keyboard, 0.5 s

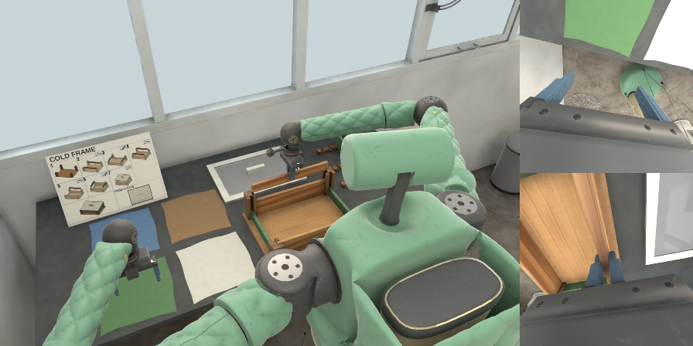R 99 1068 1278, 1 100 0, -39 0 92, 12. L -384 1003 721, 1 100 0, 92 0 39, 110. Base. Camera 1235, -2 63 77, 100 3 0

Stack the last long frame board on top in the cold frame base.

R> f5 s1 x12
